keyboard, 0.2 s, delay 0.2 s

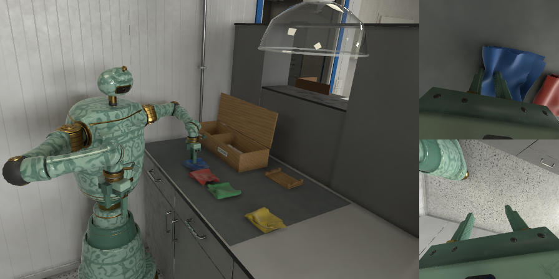R -303 604 896, 0 100 0, 87 1 -50, 68. L -63 728 1612, 3 100 -3, 49 -4 -87, 25. Base. Camera 1644, 2 34 94, 100 -5 0

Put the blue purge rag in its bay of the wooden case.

L> d1 s2 x9
